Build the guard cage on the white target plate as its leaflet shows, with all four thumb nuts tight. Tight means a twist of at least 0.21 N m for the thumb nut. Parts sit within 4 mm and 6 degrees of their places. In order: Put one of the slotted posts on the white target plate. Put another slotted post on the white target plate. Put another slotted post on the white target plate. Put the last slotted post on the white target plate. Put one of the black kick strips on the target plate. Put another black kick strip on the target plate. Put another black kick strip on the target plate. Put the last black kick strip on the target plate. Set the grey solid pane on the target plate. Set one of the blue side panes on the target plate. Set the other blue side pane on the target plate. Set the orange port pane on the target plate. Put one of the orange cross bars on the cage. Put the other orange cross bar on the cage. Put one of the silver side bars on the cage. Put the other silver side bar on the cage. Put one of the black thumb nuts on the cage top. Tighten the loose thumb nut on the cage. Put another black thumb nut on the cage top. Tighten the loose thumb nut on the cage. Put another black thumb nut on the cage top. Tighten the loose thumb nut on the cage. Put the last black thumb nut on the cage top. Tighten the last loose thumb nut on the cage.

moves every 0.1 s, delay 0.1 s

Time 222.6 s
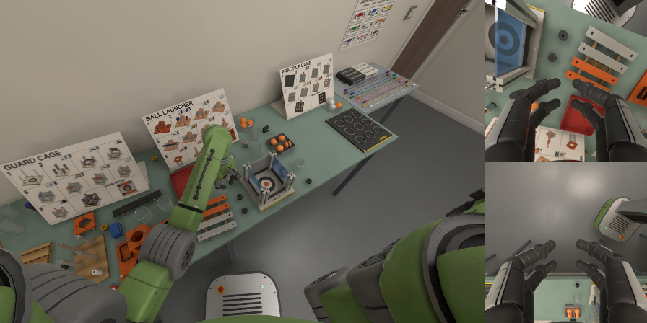C554 R650635288500600500415500448029t519477646i518523647m482523647r482477647e583597259 L479666341501600500433501426016t519516646i518484647m482484646r482516646e459616268

L430502494500487501500e481504489
L430502493500488501500e482504491
L430502491500489501500e484503494
L430501489500490501500e484503495
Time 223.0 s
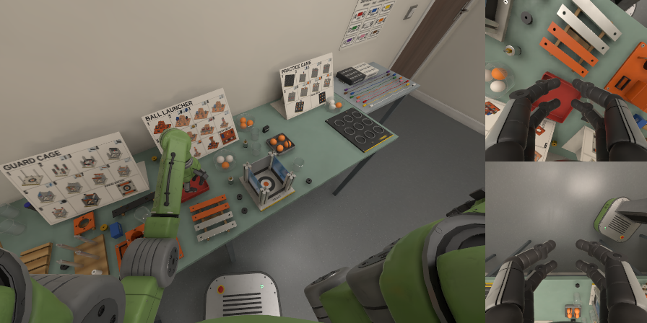C554 R650635288500600500415500448029t519477646i518523647m482523647r482477647e583597259 L449667338501600500448501415016t519516646i518484647m482484646r482516646e450618263

Re500500500 L430501486500490501500e484504496
L432502482500490501500
L433501478500490501500
L435502473499490501500
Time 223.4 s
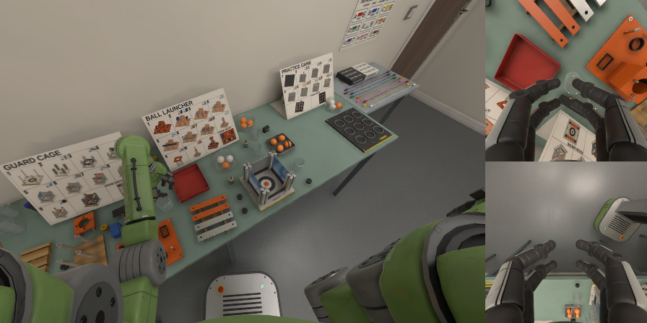C554 R650635288500600500415500448029t519477646i518523647m482523647r482477647e583597259 L423667333501600501459501409016t519516646i518484647m482484646r482516646e444619260

L436501470499491501500
L438501465500491501500
L440502462500490501500
L443502458500490501500
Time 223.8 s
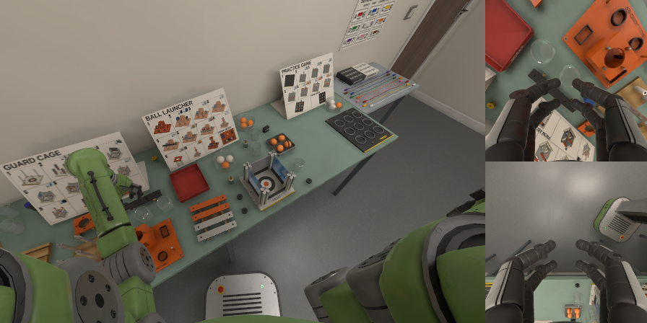C554 R650635288500600500415500448029t519477646i518523647m482523647r482477647e583597259 L396668321501600500473501404016t519516646i518484647m482484646r482516646e437619258

Re500499500 L445501456500490502500e484506493
L447502454499489502500
L447502452499489501500
L448502451499488501500
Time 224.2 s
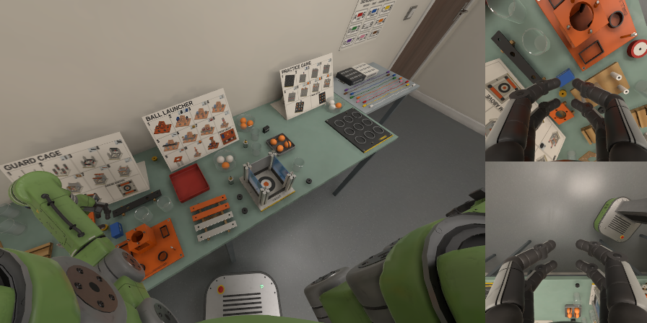C554 R650635288500600500415500448029t519477646i518523647m482523647r482477647e583597259 L369669300501600500490500400016t519516646i518484647m482484646r482516646e430621255

L448501451499487501500
L448502452500487501500
L447502453500486501500
L446502453499486501500
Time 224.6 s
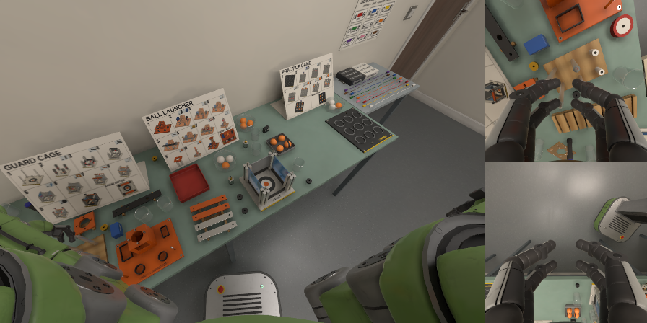C554 R650635288500600500415500448029t519477646i518523647m482523647r482477647e583597259 L347670280501600501510501400016t519516646i518484647m482484646r482516646e419620252

L446501454499485501500
L447502457500485502500
L451504461500486502500
L463506471499489502500
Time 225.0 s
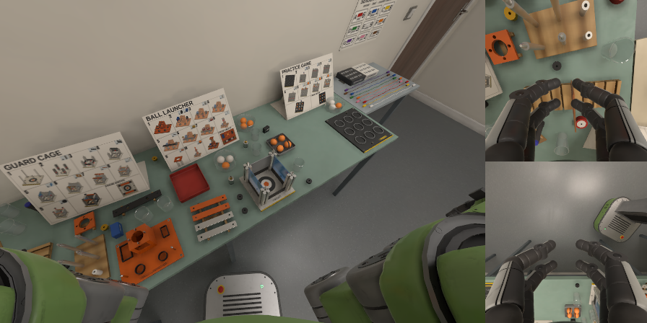C554 R650635288500600500415500448029t519477646i518523647m482523647r482477647e584597259 L327671263501600501529500404016t519516646i518484647m482484646r482516646e402615248

L477507483499493502500
L490505492
hold
L501499499500500501500
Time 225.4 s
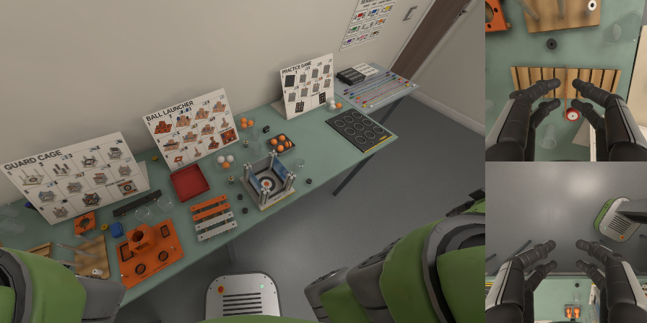C554 R650635288500600500415500448029t519477646i518523647m482523647r482477647e584597260 L316674255501600500539500408016t519516646i518484647m482484646r482516646e392611246

hold
L499500499
L494504497
L490508495
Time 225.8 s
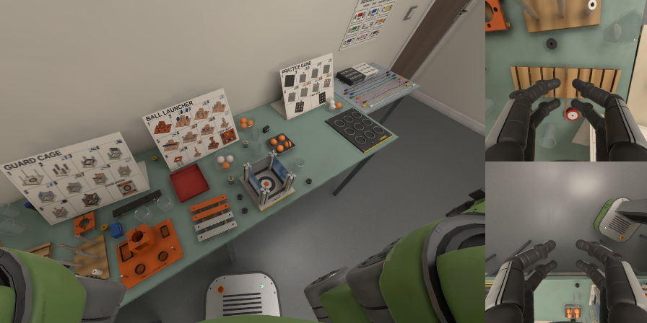C554 R650635288500600500415500448029t519477646i518523647m482523647r482477647e584597259 L315675255500600500539500408016t519516646i518484647m482484646r482516646e392611245

L491515495
L495521497
L498519498
L500512499
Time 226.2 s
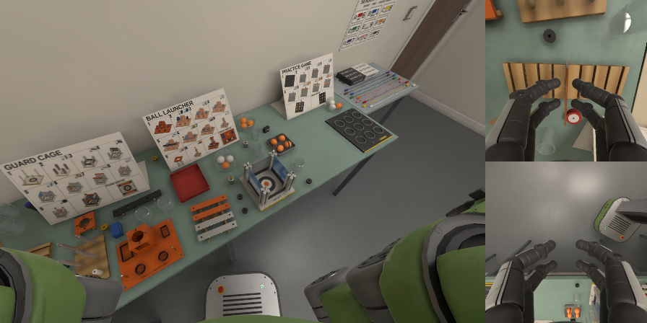C554 R650635288500600500415500448029t519477646i518523647m482523647r482477647e584597259 L313682253501600500539500408016t519516646i518484647m482484646r482516646e389611245

L501506499
hold
hold
hold
hold
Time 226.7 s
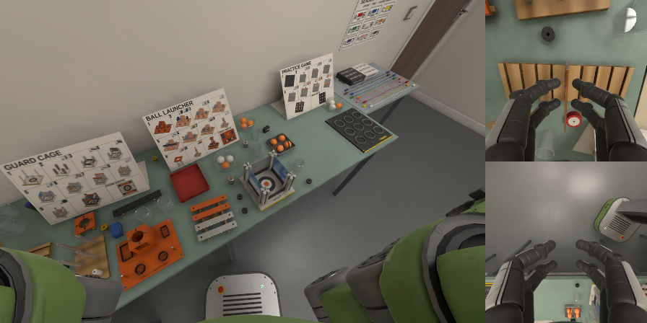C554 R650635288500600500415500448029t519477646i518523647m482523647r482477647e584597259 L312685253500600500539500408016t519516646i518484647m482484646r482516646e388612245

hold
L502499500
hold
L502500500
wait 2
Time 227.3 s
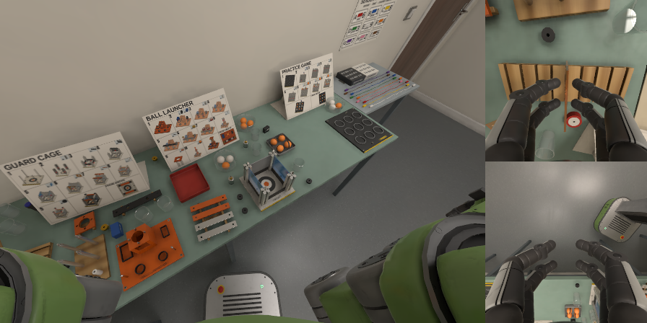C554 R650635288500600500415500448029t519477646i518523647m482523647r482477647e584597259 L313685253500600500539500408016t519516646i518484647m482484646r482516646e389612245

hold
Lt500496500i500505500m500504500r500496500
L501500499
Lt500496500i500505500m500504500r500496500
Lt500496500i500505500m500504500r500495500
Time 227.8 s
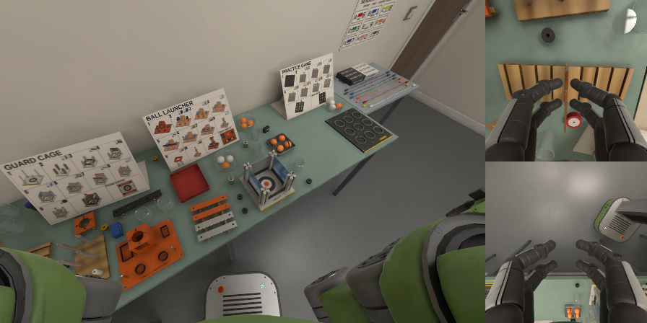C554 R650635288500600500415500448029t519477646i518523647m482523647r482477647e584597259 L313685253500600500539500408011t519513646i518487647m482486646r482514646e389612245

Lt500496500i500505500m500504500
Lt500496500i500505500m500504500r500495500
Lt500496500i500505500m500505500r500495500
Lt500501500i500500499m500505500r500498500
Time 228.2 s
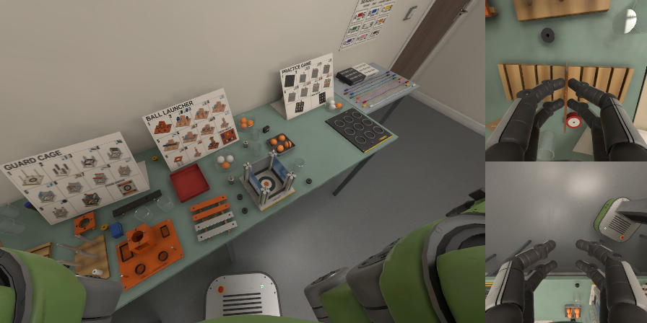C554 R650635288500600500415500448029t519477646i518523647m482523647r482477647e584597259 L313685253500600500539500408001t519509647i518491647m482491647r482509647e389613245

L500500499t500496498i500509496m500507497r500493497
L500499499t500486493i500522488m500519489r500480489
L501491499t500477488i500532481m500529481r500469480
L501481499t500476486i500533479m500531479r500467478
L500469499e501494500
